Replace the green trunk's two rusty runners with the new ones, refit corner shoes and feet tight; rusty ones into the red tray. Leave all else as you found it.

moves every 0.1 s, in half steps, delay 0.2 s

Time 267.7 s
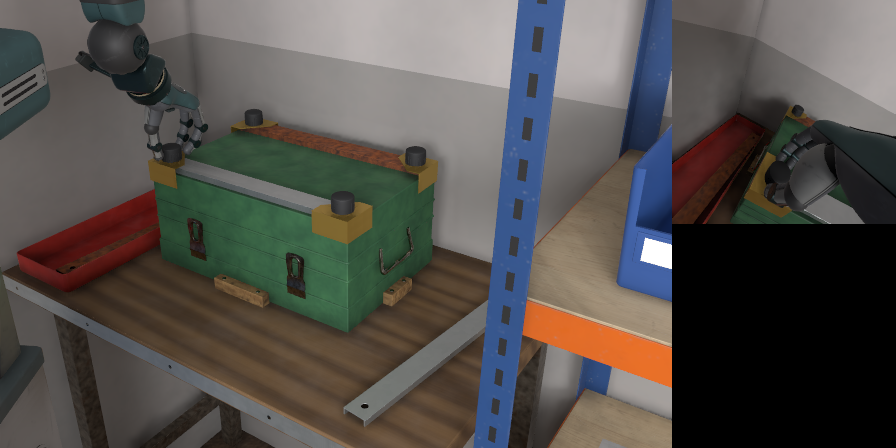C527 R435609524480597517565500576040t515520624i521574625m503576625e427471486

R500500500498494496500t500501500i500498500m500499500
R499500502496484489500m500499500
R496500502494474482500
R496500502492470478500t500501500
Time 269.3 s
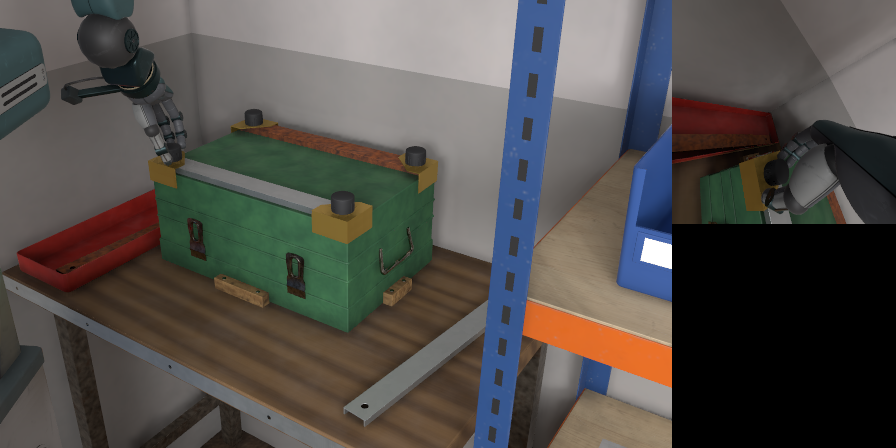C527 R435610524526596501498499600042t515518624i521575625m504576625e422470487

R498500499
hold
Rt500505500i500495500m500495500
hold
Rt500505500i500495500m500495500
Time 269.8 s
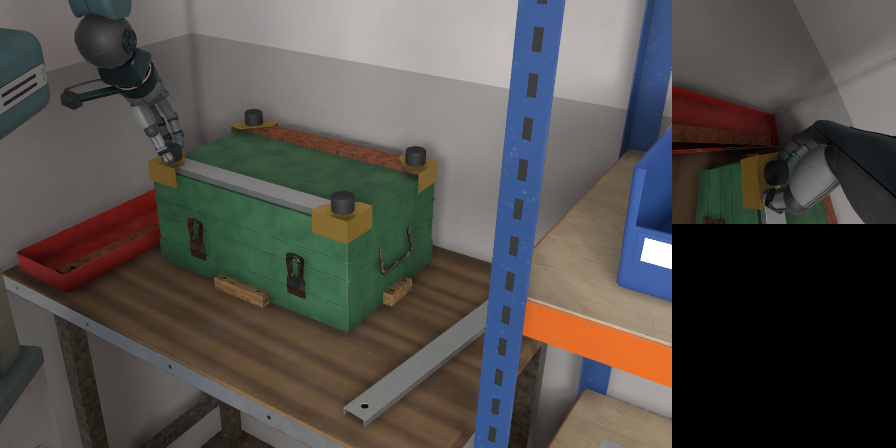C527 R434610524529596502494499600042t515518624i521575625m504575625e422470487

Rt500504500m500495500
Rt500504500i500499500m500495500
Rt500504500m500498500
Rt500505500m500501500
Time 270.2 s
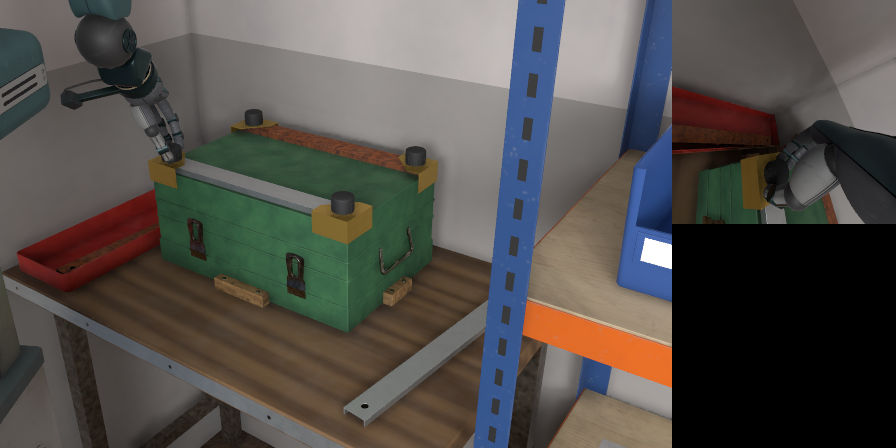C527 R434610524529596502494499600031t515524624i521571626m504569625e422470487

Rt500505500
Rt500505500
Rt500504499i500495499m500496499
Rt501513496i500488497m500493498
Rt502522492i499482495m501490497
R501500498500506503500t502524491i499482495m501490497
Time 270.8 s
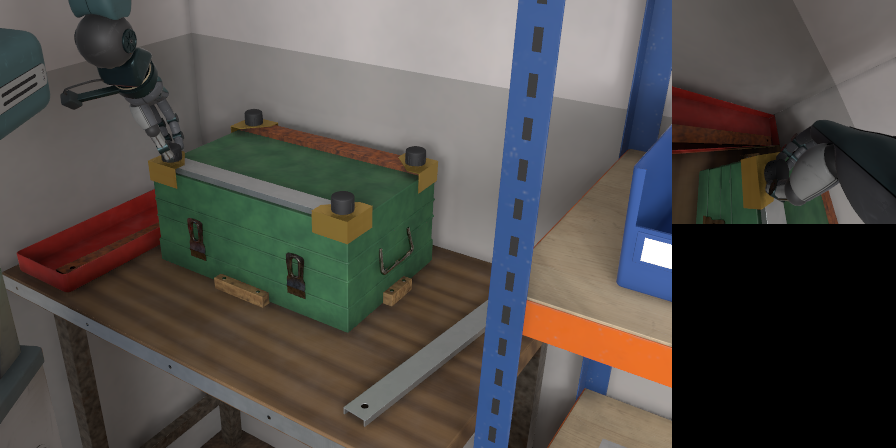C527 R434610524529596502494499600025t515529624i521570625m504569625e422470487

R503498500502514510500t502524491i499482495
R503498500504522517500
R503498500505526519500
R506496500506528521500t504524491
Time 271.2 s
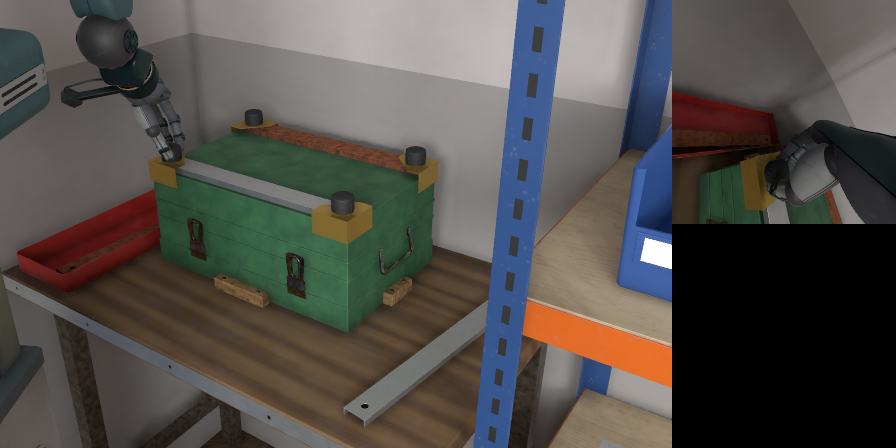C527 R434610524523597501503498600023t514531624i521569625m504568625e423470487

R506496500507528519500
R506496500507528519500
R507496498507528519500t509524491m500490496
R508496499507528519500
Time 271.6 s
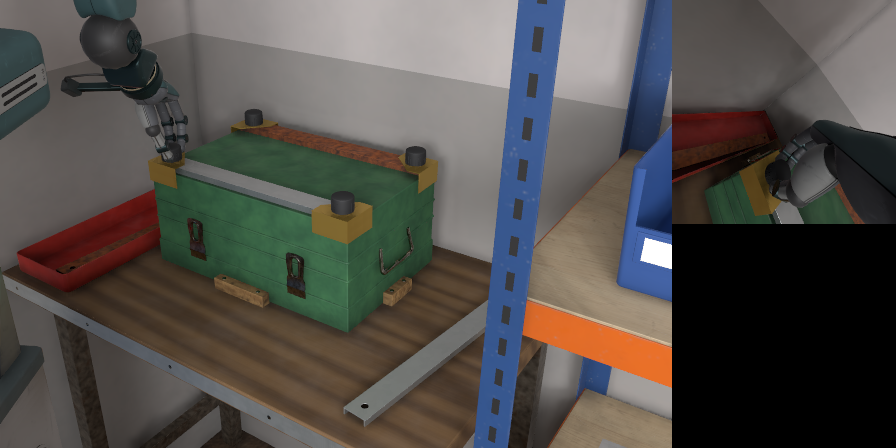C527 R434610524509600503523495597022t510531624i522568625m504568625e424471487

R510496498507528519500
R508496496507528519500t513524491
R508496496507528519500
R508496496507528519500
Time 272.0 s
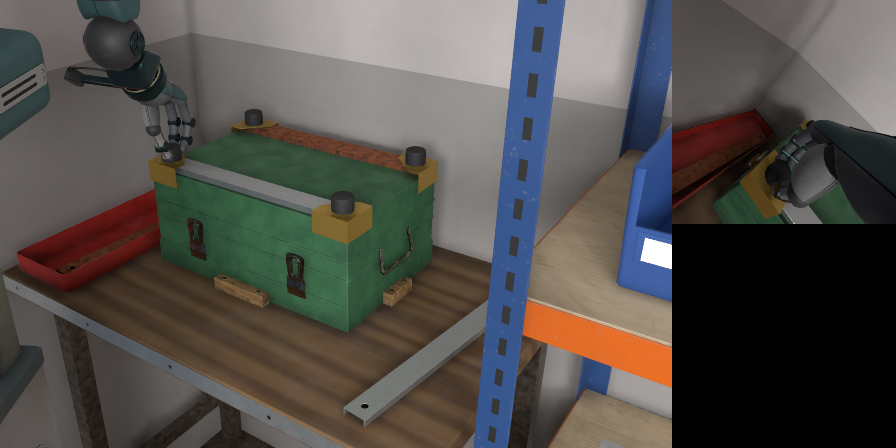C527 R434610524496600507542495591021t508531623i522567625m504567625e425471486

R508498496507528519500t517524491
R509498495507528519500
R509498495507526516500t520524491
R509498495505520512500
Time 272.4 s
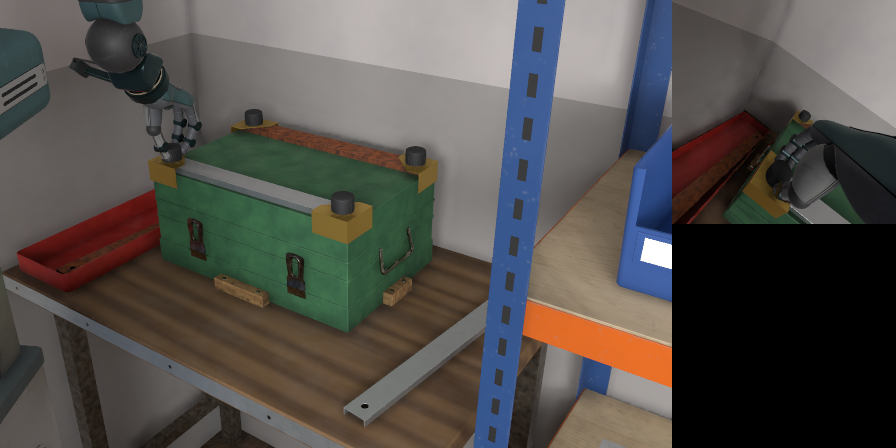C527 R434610524485598513558498581021t506532623i522567625m504568625e426471486

Rt522525491
hold
hold
Rt512512497i498491498m500495499
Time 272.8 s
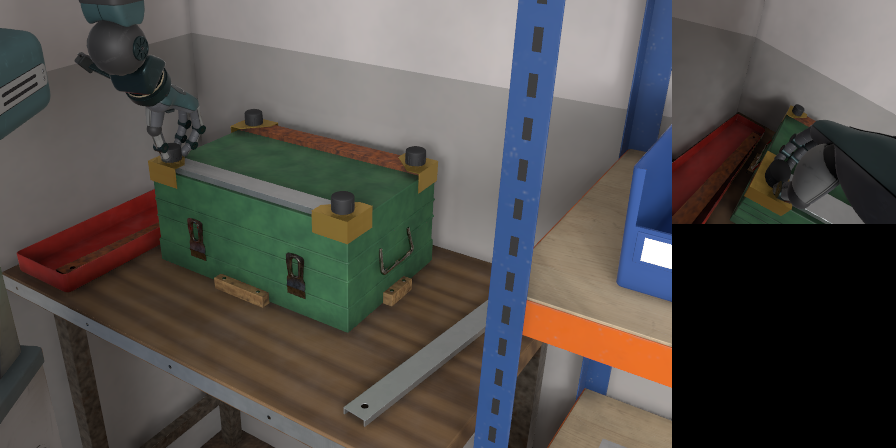C527 R435610524481597516564500577020t506532623i523567626m504567625e427472486

R504498498502504501500t499500500i499500500m500501500
Rt500498500i500502500m500502500
Rt501496500i500504500m500504500
Rt504487501i500510500m500510500
Rt508486501i499510499m500508500
Rt507490501i499504499m500504500
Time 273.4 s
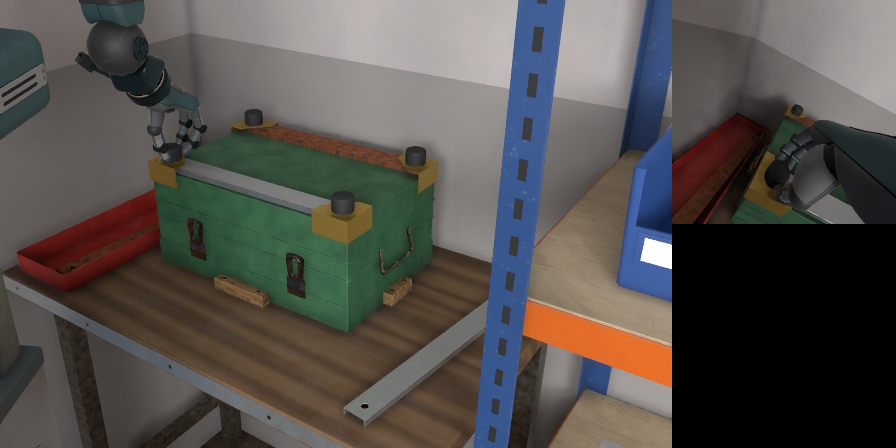C527 R435609524481597517565500576028t505528623i523571626m504571625e427472486

Rt506497500
R501486498t503500500i499498500
R500468500
R505454507
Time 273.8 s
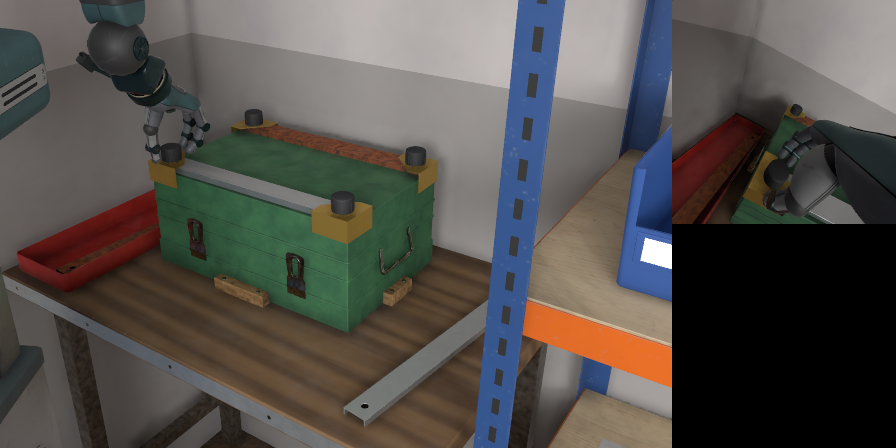C527 R435609524480597517566500575045t514517624i522577625m504577625e427471486

R511454517500502500500
R529466540499504502500
R548484564500506503500
R561496580502508501500
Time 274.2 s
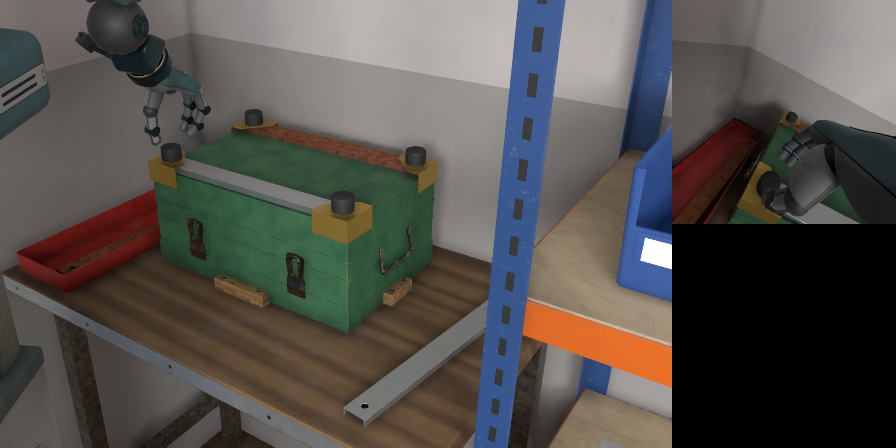C527 R437601526481596518566500575044t514517624i521576625m504577625e426463481

R564500585502508501500
R566498587502506501500
R566500587503506500500
R567500585503506500500
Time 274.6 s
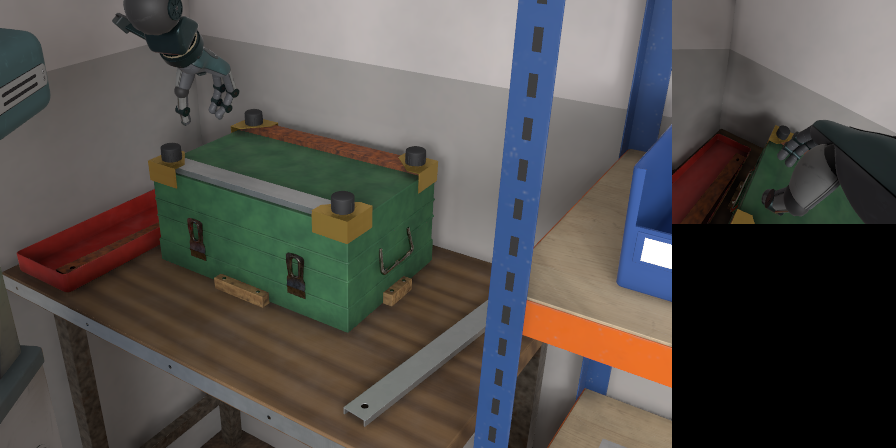C527 R449600543480596519570501571044t514517624i521576625m504577625e429468483

R565500584502506501500
R552506565502506501500
R533516541
R516518519
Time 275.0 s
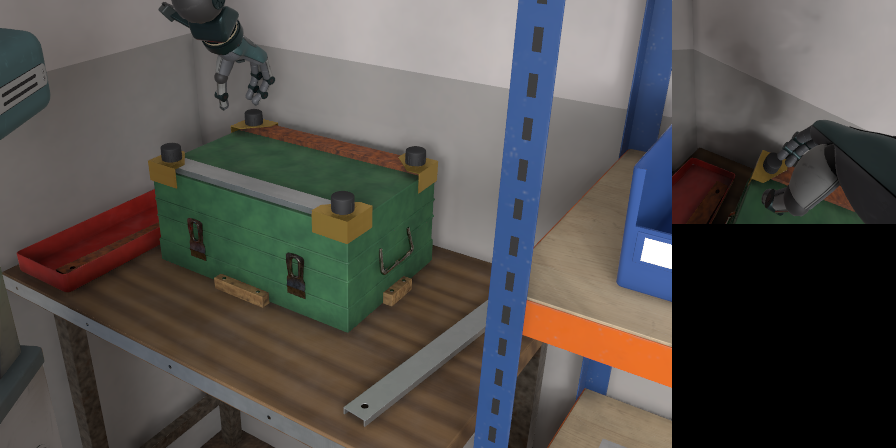C527 R462600561480596520573501568044t514517624i521576625m504577625e433476486

hold
R503502500
hold
hold
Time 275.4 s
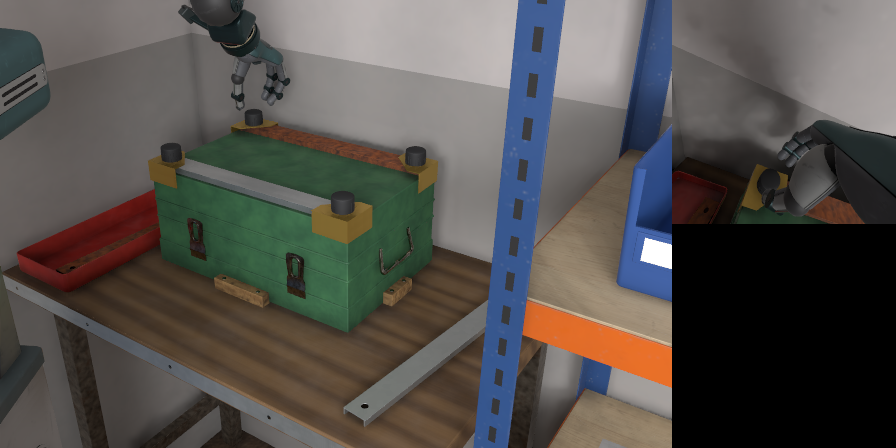C527 R465602565480596521574500568044t514517624i521576625m504577625e434480488

hold
hold
R496516502
R493532505
R493536505
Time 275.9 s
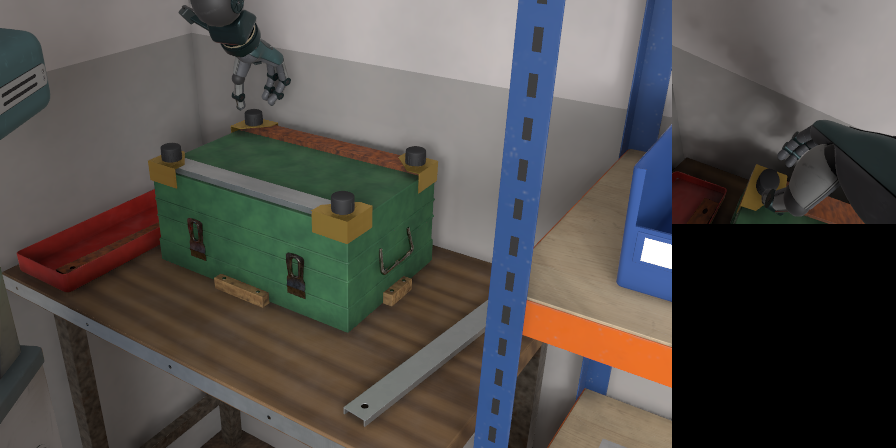C527 R465603565480596521574500568044t514517624i521576625m504577625e435481488

R496530502
R498516499501500498500
hold
hold
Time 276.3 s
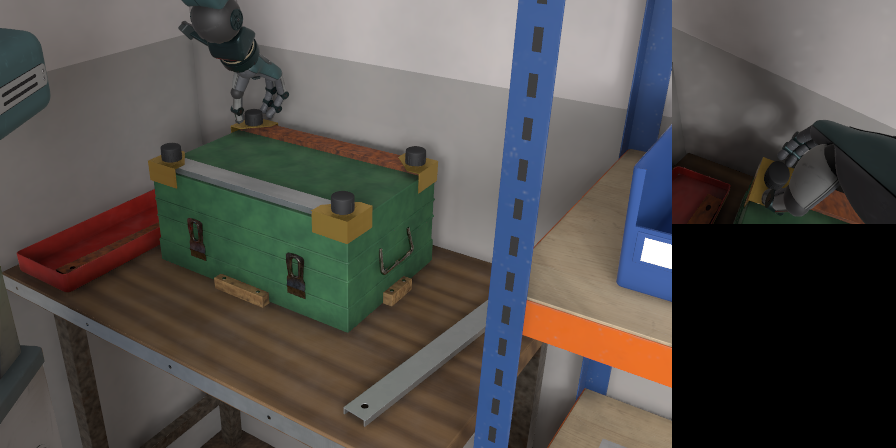C527 R464610565480596521573500568044t514517624i521576625m504577625e435486490

Rt501504500i500495500m500495500
hold
Rt501504500m500495500
Rt500503500i500496500m500495500
Rt500503500i500496500m500495500
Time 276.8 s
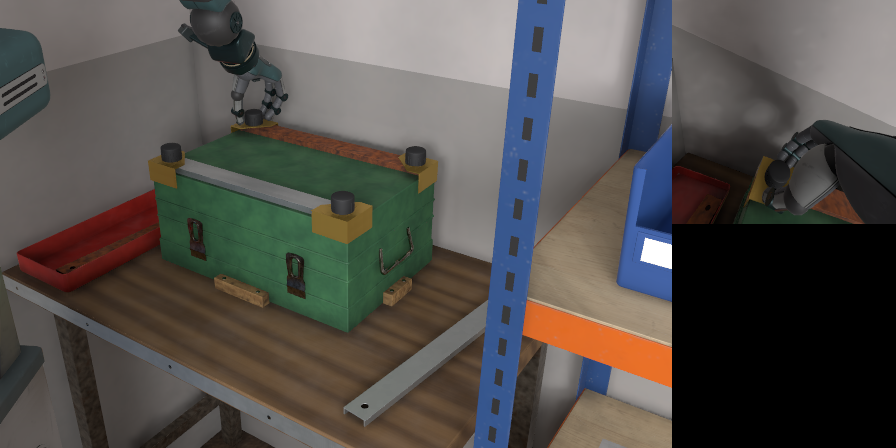C527 R464610565480596522573500568037t515520624i521572625m504572625e435485490

Ri500496500m500495500
Rt500503500i500501500m500495500
Rt500503500i500501500m501500500
Rt500503501m500501500
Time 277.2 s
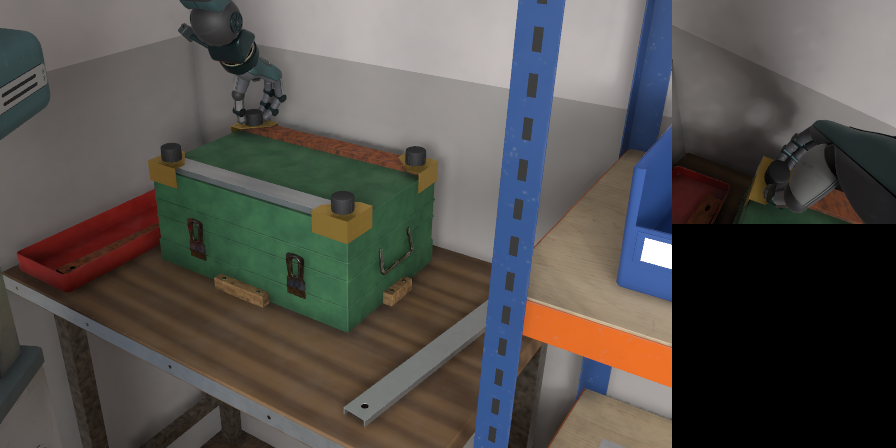C527 R464609565480596522573500568030t515523624i521569625m504567625e435485490

Rt500503501
Rt500504500
hold
Rt501513496i500492498m500495498
Rt502524492i499484496m500491497
